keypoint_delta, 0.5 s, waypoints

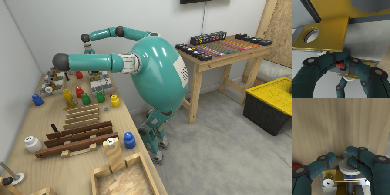R -523 518 1306, 0 100 1, 93 0 38, 20, tips 0 -19 146, 12 18 147, -12 18 147. L -461 529 1179, 9 73 68, -99 17 -4, 0, tips 0 11 144, 12 4 140, -12 -15 146. Base. Camera 1443, -4 57 82, 100 7 0

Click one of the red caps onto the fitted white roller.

R503501490500500498500500498t500500500i500501500m500499500 L498499507500499501500500501t500483492i500503498m500529485 B500500500
